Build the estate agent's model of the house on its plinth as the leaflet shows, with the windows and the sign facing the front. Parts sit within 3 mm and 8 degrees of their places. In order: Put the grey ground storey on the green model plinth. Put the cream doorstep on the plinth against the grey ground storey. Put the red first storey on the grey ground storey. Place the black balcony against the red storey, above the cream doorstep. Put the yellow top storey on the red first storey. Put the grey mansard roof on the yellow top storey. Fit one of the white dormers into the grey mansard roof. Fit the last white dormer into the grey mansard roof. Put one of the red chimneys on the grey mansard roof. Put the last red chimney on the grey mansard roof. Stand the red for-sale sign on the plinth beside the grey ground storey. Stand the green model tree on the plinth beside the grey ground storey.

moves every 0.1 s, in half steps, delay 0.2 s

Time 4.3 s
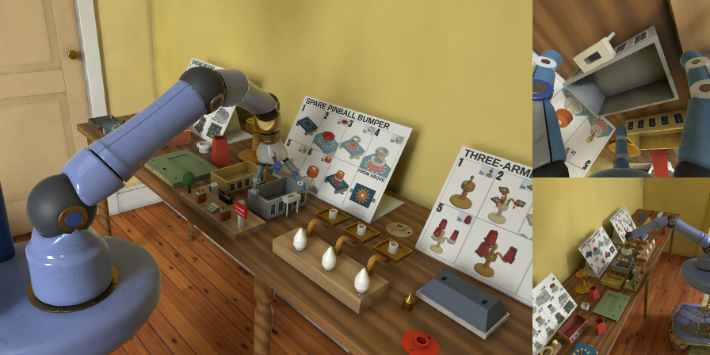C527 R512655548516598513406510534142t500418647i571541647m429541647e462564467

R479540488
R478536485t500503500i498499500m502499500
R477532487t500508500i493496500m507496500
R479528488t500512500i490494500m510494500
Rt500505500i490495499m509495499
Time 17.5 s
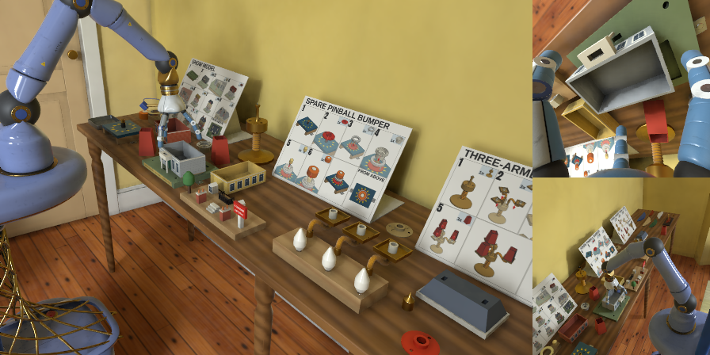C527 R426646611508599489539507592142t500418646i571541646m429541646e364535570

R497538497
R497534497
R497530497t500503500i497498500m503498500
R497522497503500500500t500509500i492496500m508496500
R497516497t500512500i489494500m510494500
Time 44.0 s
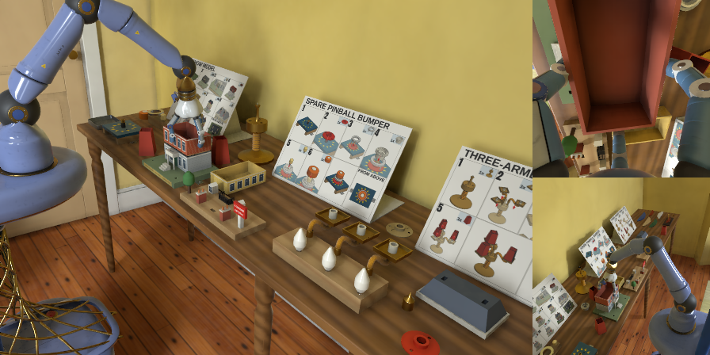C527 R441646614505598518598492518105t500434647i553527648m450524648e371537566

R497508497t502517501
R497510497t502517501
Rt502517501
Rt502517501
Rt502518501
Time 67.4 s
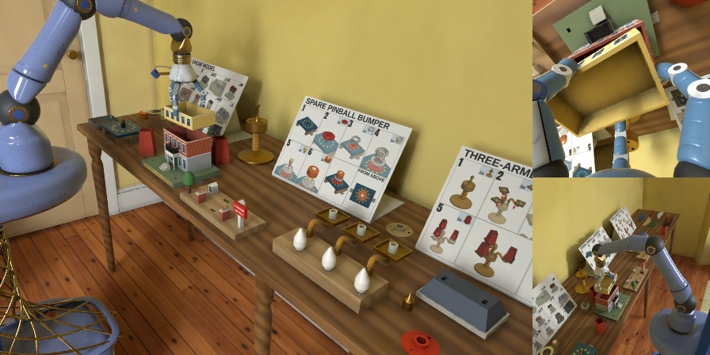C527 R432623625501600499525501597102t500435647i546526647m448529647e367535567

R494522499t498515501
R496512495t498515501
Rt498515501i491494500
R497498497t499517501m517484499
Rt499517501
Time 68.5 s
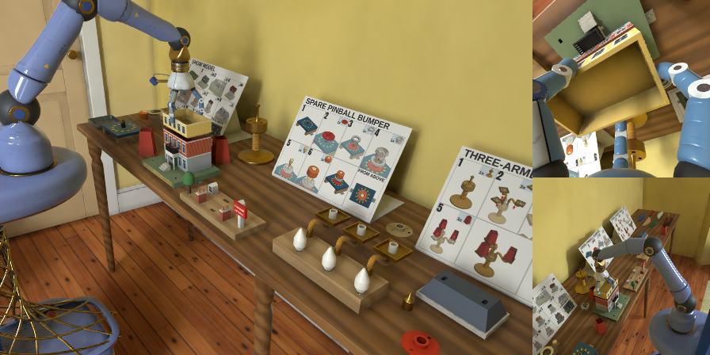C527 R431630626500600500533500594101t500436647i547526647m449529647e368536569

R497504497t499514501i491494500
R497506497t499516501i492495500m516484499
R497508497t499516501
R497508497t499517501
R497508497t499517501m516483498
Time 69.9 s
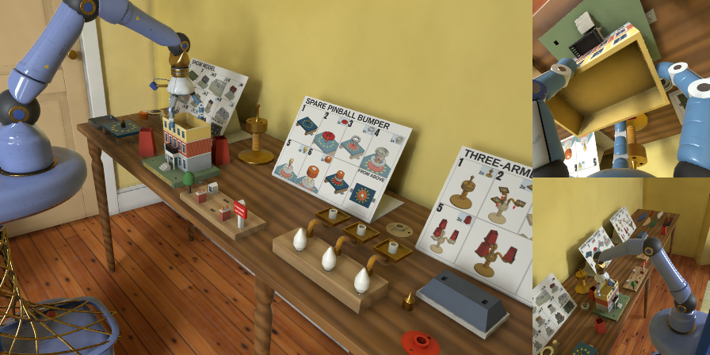C527 R431633626501600501534499594104t500433647i548526647m448529647e369537569

Rt500498500i502501500
Rt500496499i506504500m495503500
Rt500492499i513508500m490506500
Rt500496500i511508500m492505500
Rt500499500m496503499
Rt500502500
Rt500502500
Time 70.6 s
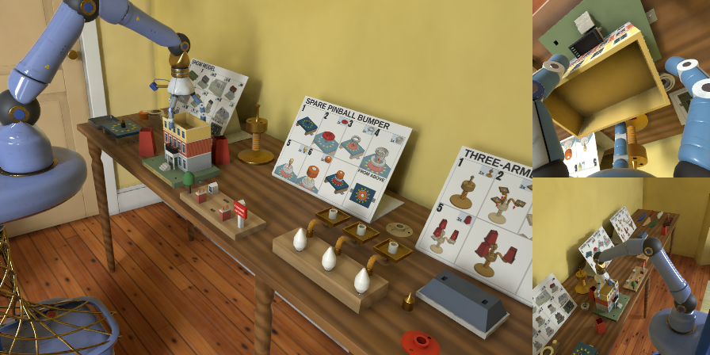C527 R431634626501600501534499594126t500426646i559533647m439534647e369537569

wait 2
R496496498
R496478498
R497460497500502500500
R502460493500512500500
R505472491500524500500t500498500i503502499m498502500
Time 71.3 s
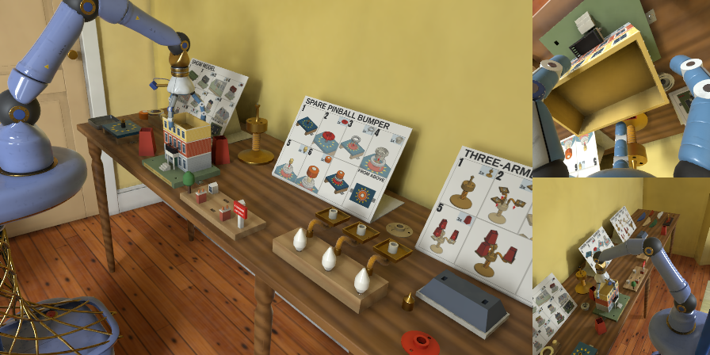C527 R431632626501600501534499594126t500428646i561535647m438535646e368536569

R510478487500532500500t500496500i505503499m496503500
R513480484500536500500
R515482483500536500500i502502500
R516484485500536500500
R515486483500534500500
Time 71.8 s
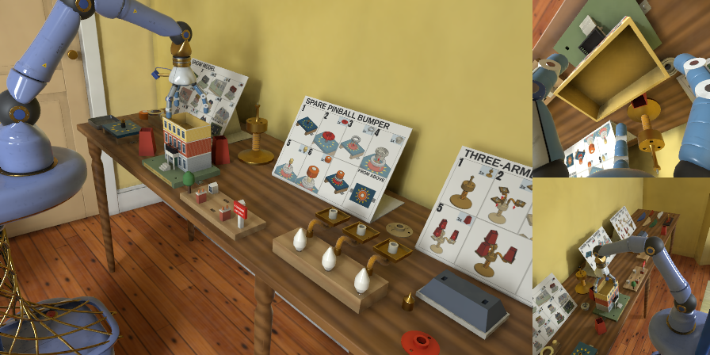C527 R433624624501600500554499584135t500425646i565537646m434538646e367535568

R513486484502532499500
R511488486502526499500
R508492488500520500500
hold
hold
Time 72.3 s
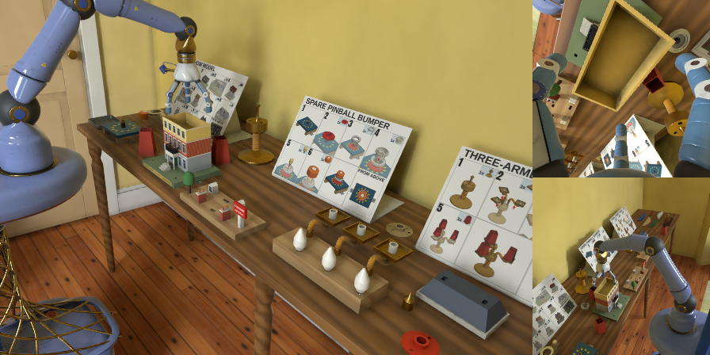C527 R438620620501600501576499565136t500424646i566538646m434538646e367535568

hold
R497498497
hold
B500498500
B501493500
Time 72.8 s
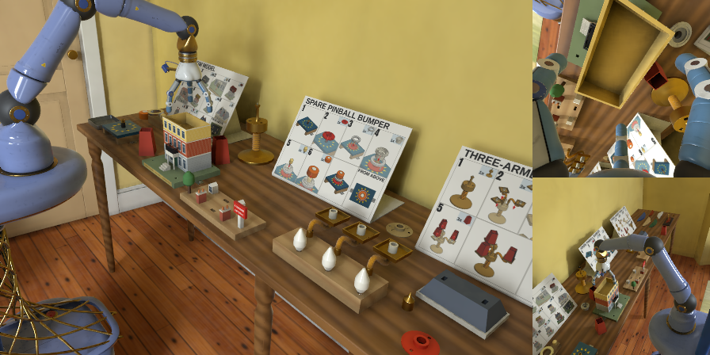C527 R439619620501600500579499561136t500424646i566538646m434538646e367536568

B501488500
B501483500
B502479500
B502474500
B502469500
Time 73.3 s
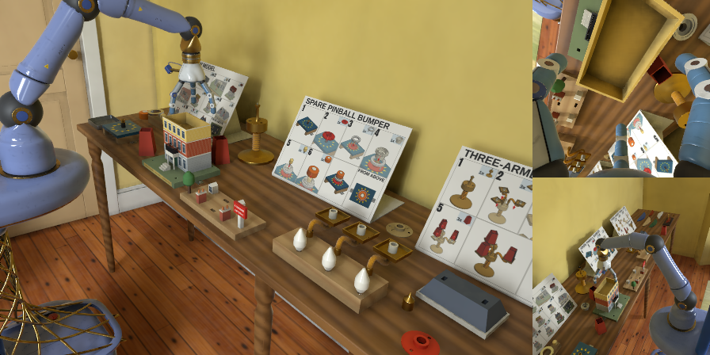C527 R443619616501600500579499561136t500424646i566538646m434538646e371536565

B503464500
B504460499
B504456499
B504452500
R496500495 B504449500
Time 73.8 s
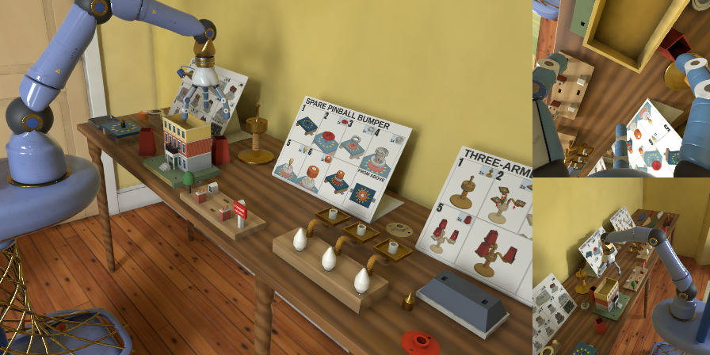C527 R456620603501600500579499561136t500424646i566538646m434538646e383536553

B504446499
B504443499
B505439500
B506437500
B506435499
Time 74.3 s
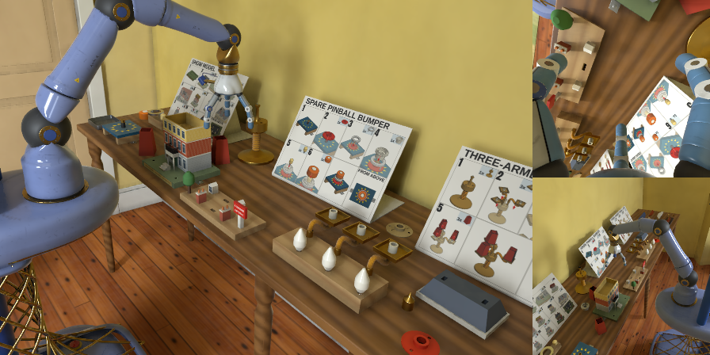C527 R476620582501600500579499561136t500424646i566538646m434538646e403536533

B505433499
B505431500
B506431500
B506430500
B506430499
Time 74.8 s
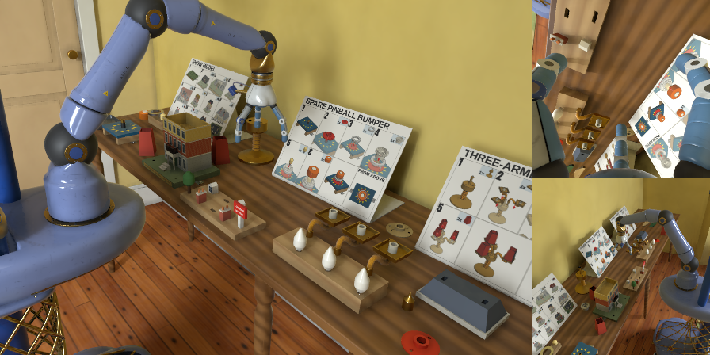C527 R502620557501600500579499561136t500424646i566538646m434538646e428536508

B505430499
B506430499
B506430500
B506431500
B505432499
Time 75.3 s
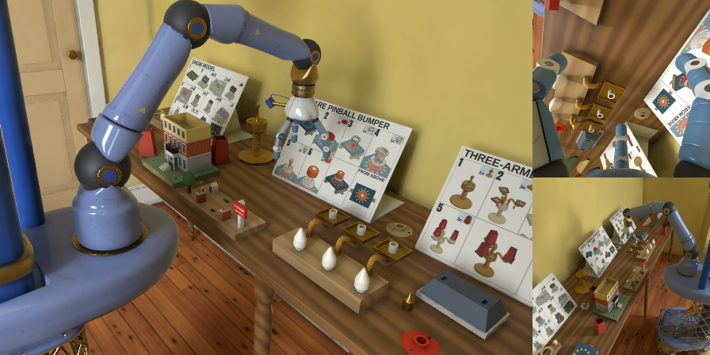C527 R529620530501600500579499561136t500424646i566538646m434538646e455536481

B505435499
B505437500
B505439500
B505442499
B505445499
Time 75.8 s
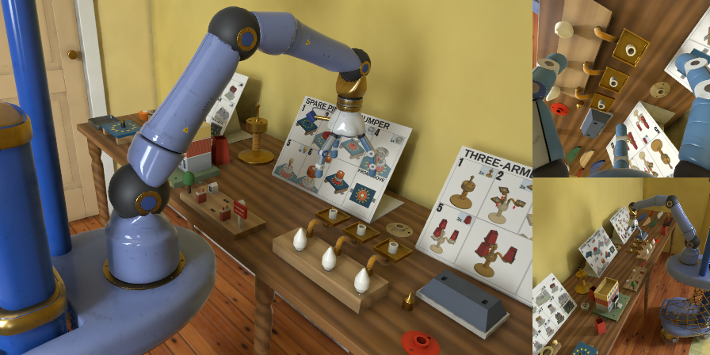C527 R554620505501600500580499561136t500424646i566538646m434538646e480536456

B504448500
B504452500
B504455500
B503459500
B503464500
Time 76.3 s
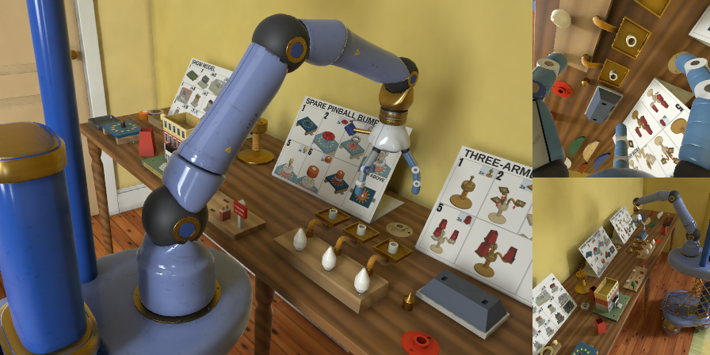C527 R574620485501600500580499560136t500424646i566538646m434538646e500536436

B503469499
B502473499
B501477500
B501482500
B501487500
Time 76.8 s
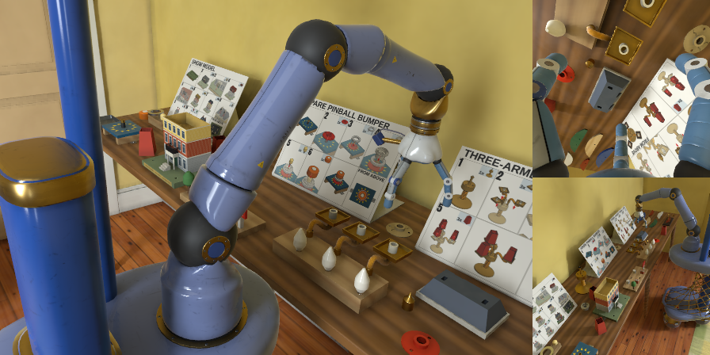C527 R586620473500600500580499560136t500424646i566538646m434538646e514536422

B501492500
hold
hold
hold
hold
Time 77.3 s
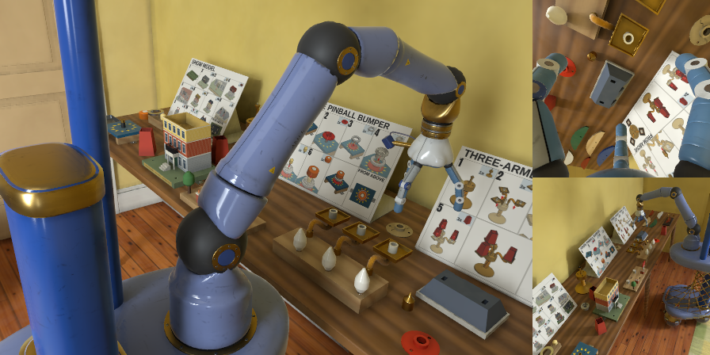C527 R590620469501600500580499560136t500424646i566538646m434538646e518536418

R496500493
R497502481500508500500
R501506470500516500500
R507508471500524500500
R511510478500530500500
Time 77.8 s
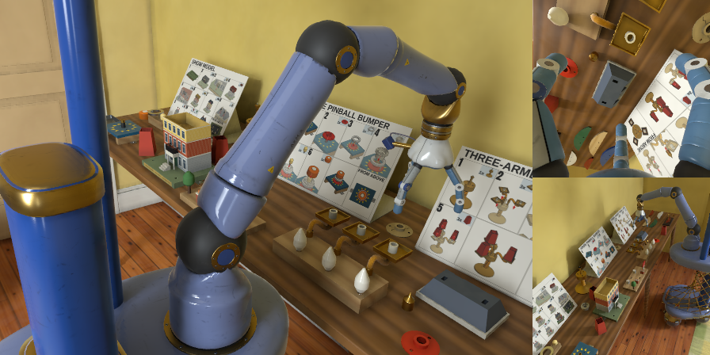C527 R590620467501600500582499557136t500424646i566538646m434538646e518535418

R513510484500534500500
R514512486500536500500
R514512483500538500500
R514512483500538497500
R514512483500536497500
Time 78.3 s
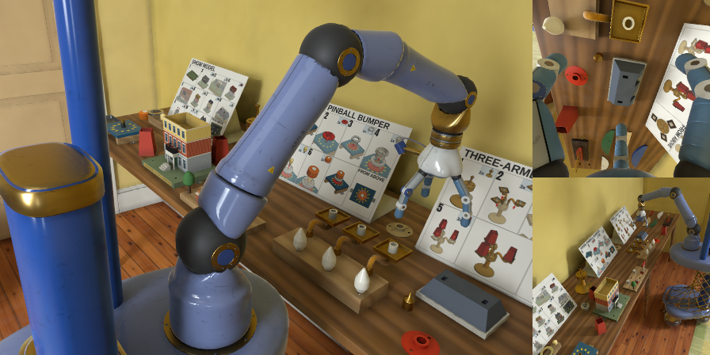C527 R594623463500600500595500530136t500424646i566538646m434538646e519536418

R514514483500536500500
R514514483500538500500
R514512483499538498500
R513512484499536498500
R513514484500536500500
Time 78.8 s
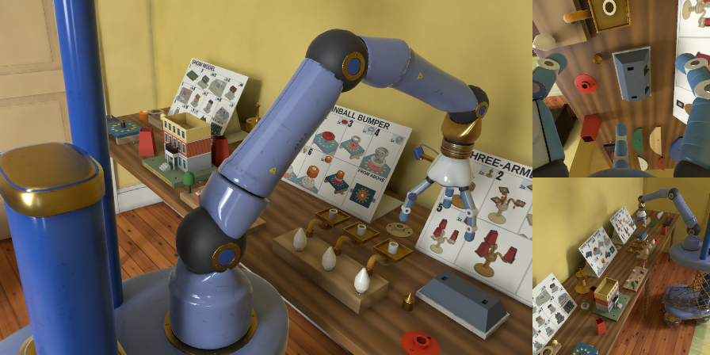C527 R599626459500600500600500496136t500424646i566538646m434538646e522538419

R513514481500538500500
R513514481500538500500
R513514484499538498500
R514514483499538498500
R512516483500538500500
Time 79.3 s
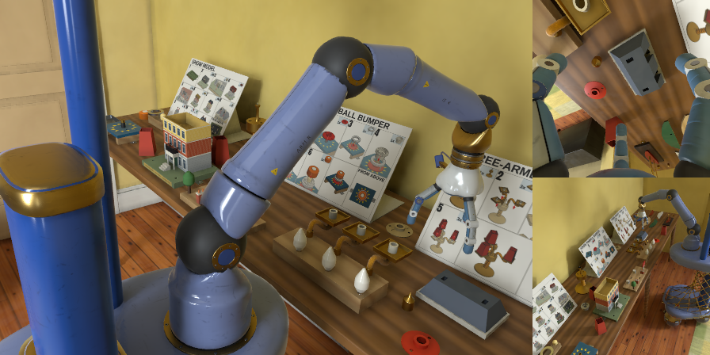C527 R603630455499600500592500462136t500424646i566538646m434538646e525541421

R512516483500536500500
R510516481499536498500
R510516481499538498500
R510516481500538500500
R510518481500538500500
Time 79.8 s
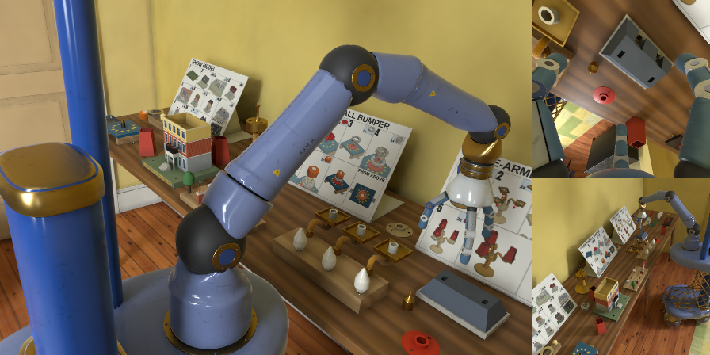C527 R608634452500600499574500432136t500424646i566538646m434538646e528544422

R509520482500538500500
R507518481498538501500
R507520481498536501500
R506522479498538501500
R505522481498538501500
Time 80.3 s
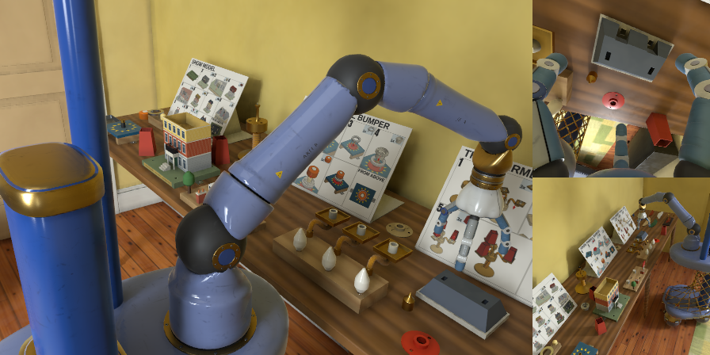C527 R612638448499600500546500411136t500424646i566538646m434538646e531548424

R505522481498538501500
R503524479498538501500
R502526477498538501500
R502526477498538501500
R501528479498538501500
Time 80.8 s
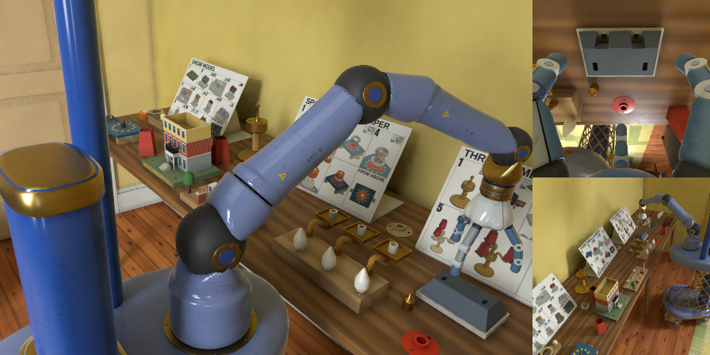C527 R617642445499600500513500401136t500424646i566538646m434538646e535552425

R498528478497538503500
R496530480497538503500
R493530482498536501500
R490532482498532501500
R487538485498524504500
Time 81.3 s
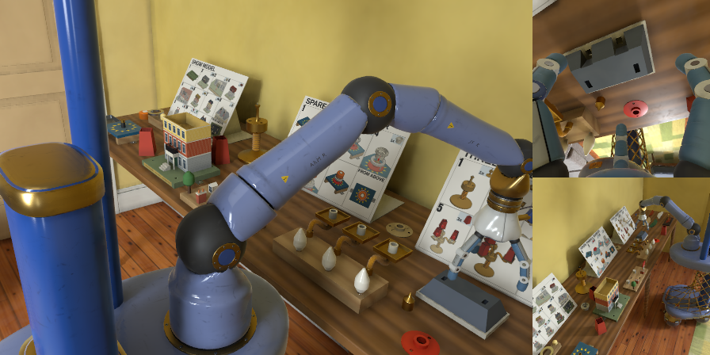C527 R620647442499600499478499402136t500424646i566538646m434538646e538557426

R488548486498516504500
R487554487
R484554487
R483548488
R483538488
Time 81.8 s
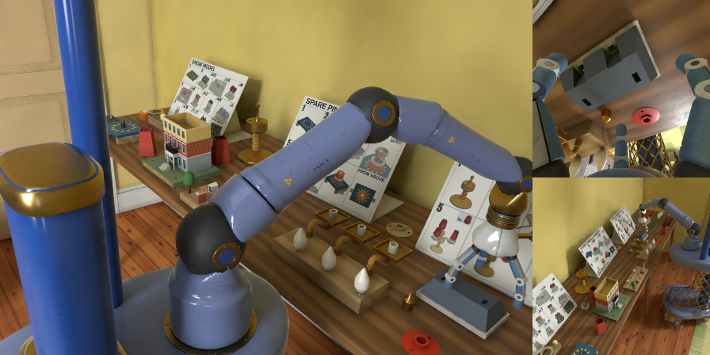C527 R621656442498600499464499407136t500424646i566538646m434538646e541561428

R484524487
hold
hold
R481512487500502503500
R481512487
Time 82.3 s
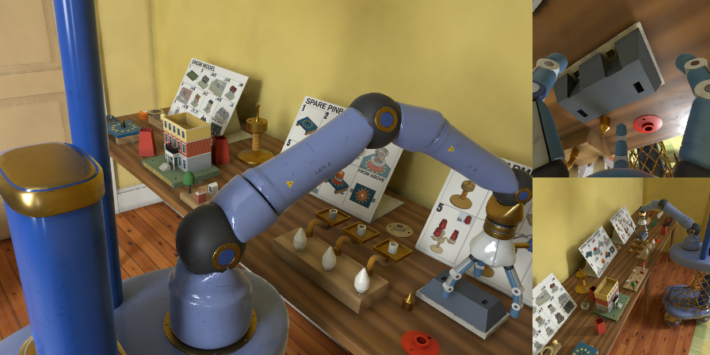C527 R622661442499600499464499407136t500424646i566538646m434538646e542564428

hold
R483512488
R481522490501502502500
R480534488502500499500
R483542488
R487544490
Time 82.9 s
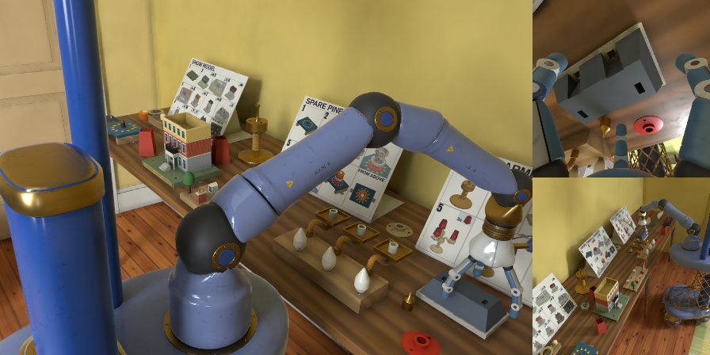C527 R621662442500600500464500407136t500424646i566538646m434538646e542564428

R488542489
R487536490t500505500i497498500m503498500
R487530490t500510500i492495500m508495500
R488522492t500513500i489493500m511494500
R487514490i491494500m510494500
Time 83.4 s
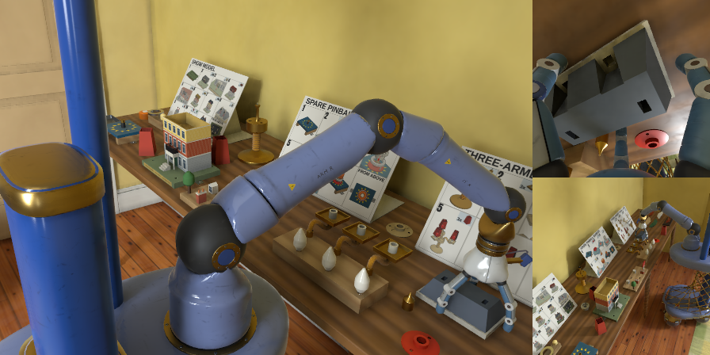C527 R621671442501600500465501406134t500425646i565538646m435538646e543567429

Rt500497501i499499501m502499501
Rt500503502i492495502m510494502
R487508490t500511503i483491503m518489503
Rt500515502i481489502m520487502
Rm518487501
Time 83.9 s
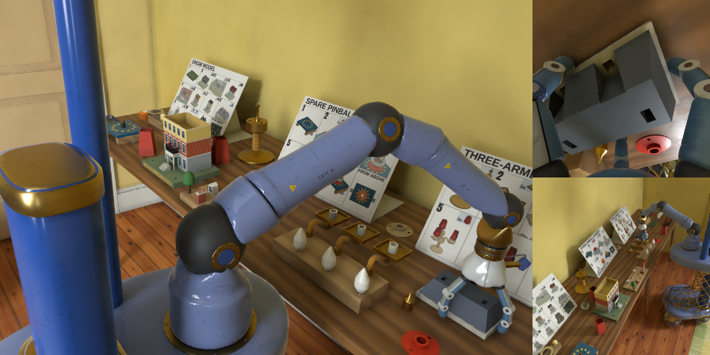C527 R621673442501600501465501406118t500431647i557533647m442534647e544568429

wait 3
Rm517486501
hold
R485508489
R485500489
R485490489
R485478489
R485470489i485491500m517486501
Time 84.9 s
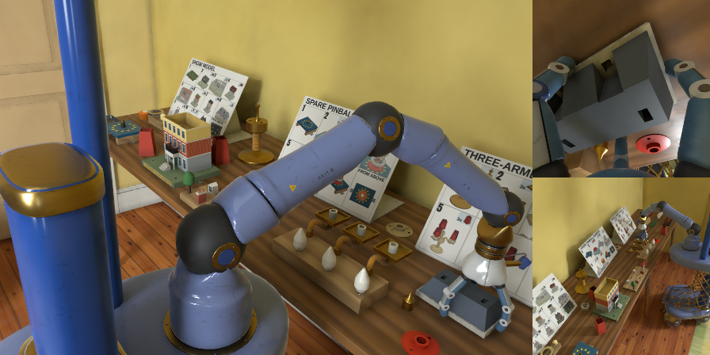C527 R621672442501600501465501406114t500432648i554531648m443532647e544568429

R485464489
R484466487
R483482486
Ri487490500m518486501
hold
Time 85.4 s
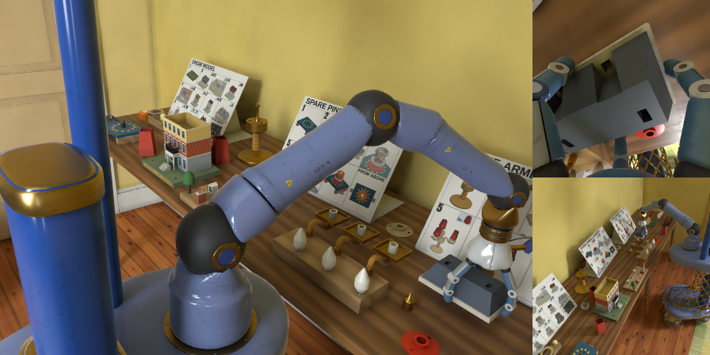C527 R621662442502600501465501406114t500432648i553531648m443532647e541563428

hold
hold
hold
R485486489
R485462489
R484440490m517485500
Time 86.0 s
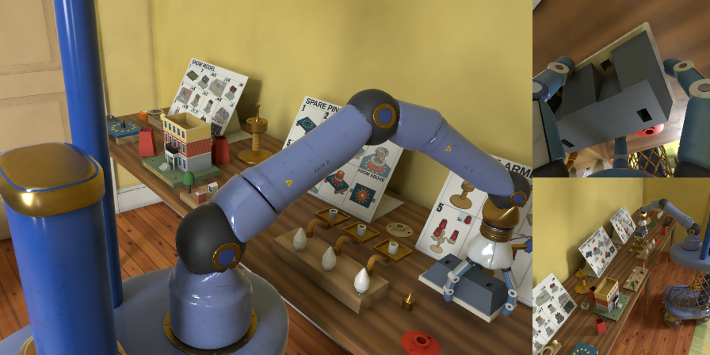C527 R621662442501600500465501406114t500432648i554530648m443531648e541562428

R481434490499498506500
R478450492498484507500
R473474496498472507500
R472488500499466506500
R469492503499466506500
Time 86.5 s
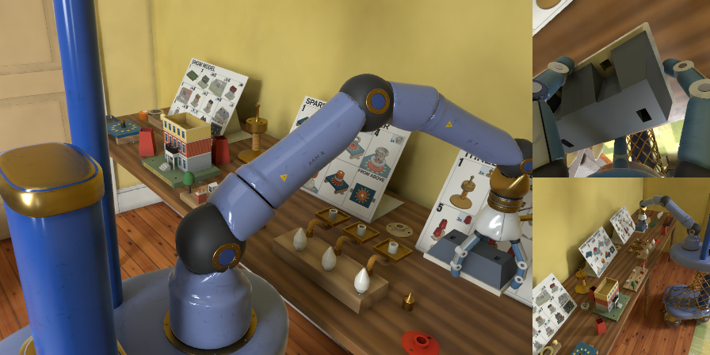C527 R621645443501600501474501403114t500432648i554530648m443531648e537556426

R470494504499464506500
R470494507499464506500
R470496507498466507500t499516501i488490500m517485500
R467496507498466507500
R466496510499464506500
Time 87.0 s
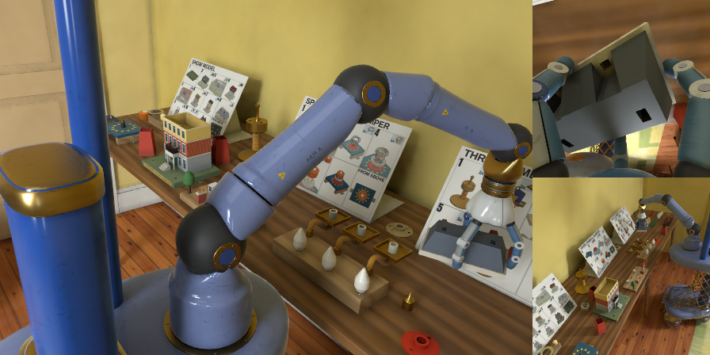C527 R618640448501600501508501400114t500432648i554530648m443531648e534552426

R467498507499464506500
R467500507498464507500
R468498508498466507500
R468498508498466507500t499517502i488492501m516484501
R465500508499464508500
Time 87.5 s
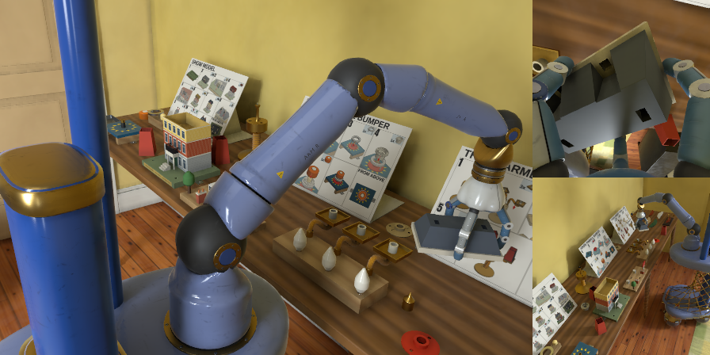C527 R614635453501600500542500409114t500431647i554529648m443530647e532549425

R467502507498464507500
R465502508498464507500
R465502508498464507500t499517501i489491500
R465502508498464507500
R464504507498464507500
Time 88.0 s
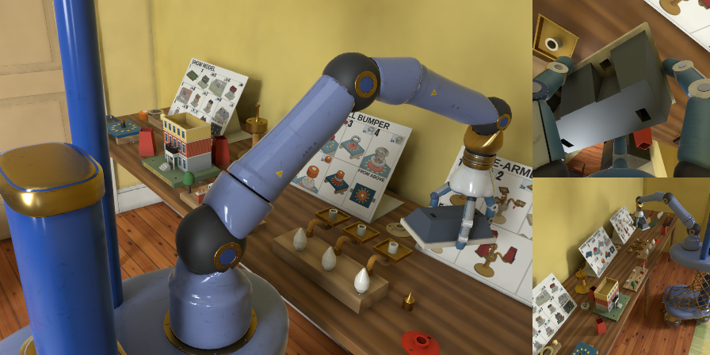C527 R610631459500600500571500429114t500431648i554529648m442530648e530547426

R464504507498464507500
R465504508498464507500
R465504508498464507500t499517501i490491500
R464504507496464508500t499517501i491491500
R464506507496464508500t499517501m517484500
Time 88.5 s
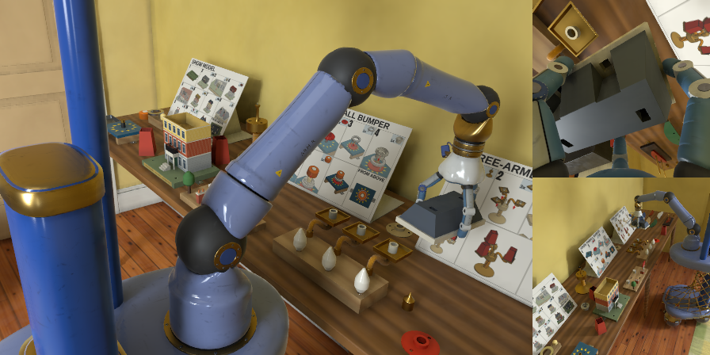C527 R606627465500600500591500458114t500431647i554529648m442530648e527546426

R462508508496464508500t499517501
R463508505496464508500t499517501
R463506505496464508500t499517502i491492500
R463508505496464508500
R461510506496464508500t499517502m516484500
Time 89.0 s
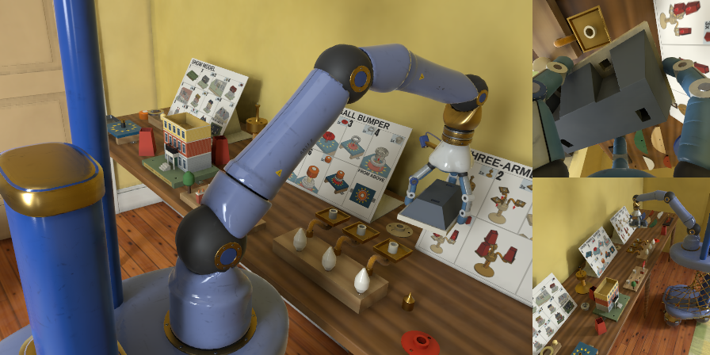C527 R602623471500600500600500492114t500431647i554528648m443530648e526545426

R463510505496464508500t499518502
R463510505496464508500t499518502i491493501
R463512505495462509500t499518502
R460512505495462509500t499517502
R460512505495464509500t499517501
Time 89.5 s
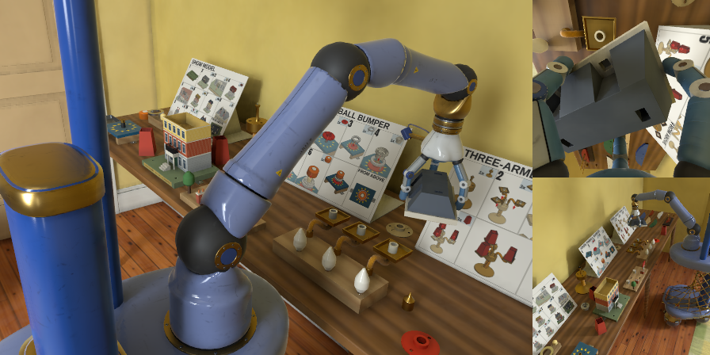C527 R598619477500600500597500526114t500431647i555529648m443530648e525544426

R460514502495466509500t499517501
R462518501495468509500t499518501
R465520498495472509500t499517502
R465520493495478509500t499517502
R469524487t499517502
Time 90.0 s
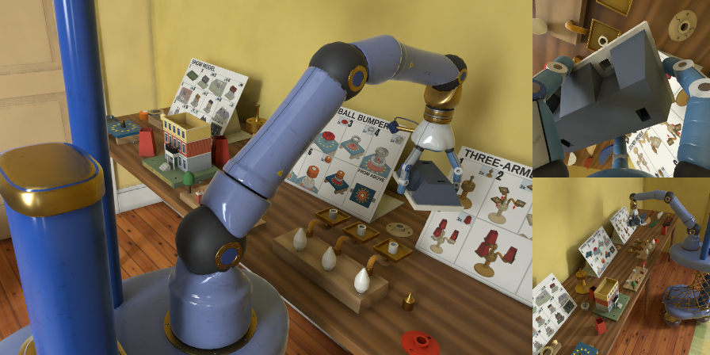C527 R594616483500600500583500556114t500431647i555529648m443530648e524544428

Rt499518501i492493500
Rt499518501
Rt498517501
Rt498516502
R475528479492498506500t498517502
Rt498517502
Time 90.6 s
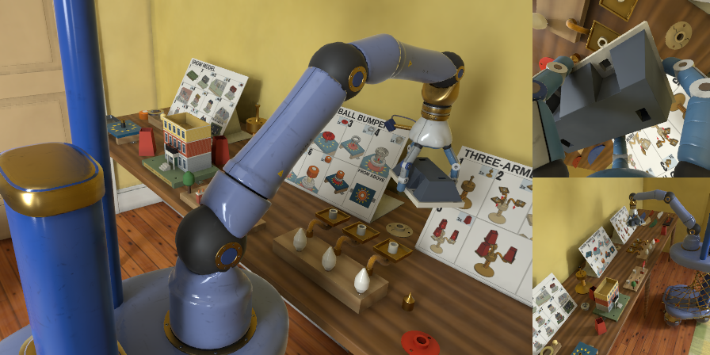C527 R594615484499600500579501561114t500431647i555529648m443530648e524544428

Rt498518502 B499503500
Rt498518502 B499507500
Rt498518502 B498510500
Rt498517502 B498513500
Rt498517501 B497517499
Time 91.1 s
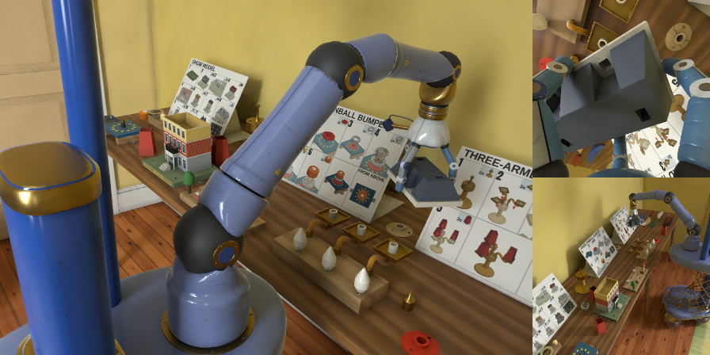C527 R592615485500600500579500562114t500431647i555529648m443530648e523544429

Rt498517501 B497520499
Rt498518501 B496523500
Rt498517502 B495527500
Rt498517502i493493501 B494530499
Rt498517502 B494533499
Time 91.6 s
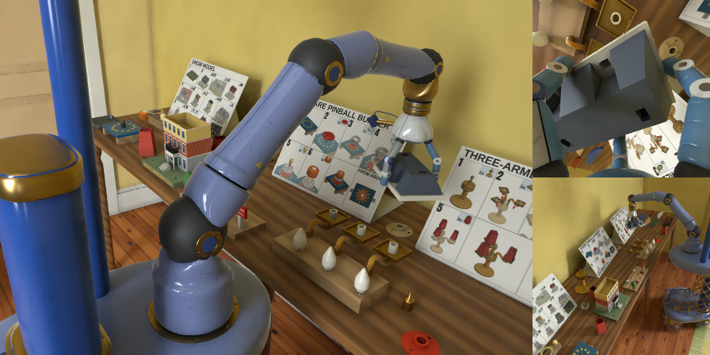C527 R584615492500600500579500562114t500431647i555529648m443530648e516544435

Rt498518502 B494536499
Rt498518501 B494538499
Rt498517501 B493540499
Rt498517501 B492543499
Rt498517502m516484500 B492546499
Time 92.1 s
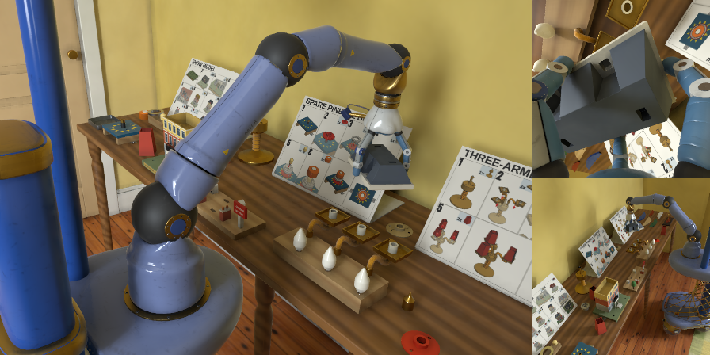C527 R570615504500600500579500561114t500431647i555528648m443530648e502544446

Rt498517502 B492548499
Rt498517502 B491550499
Rt498518502 B491551499
Rt498518501 B491553499
Rt498517501 B490554499
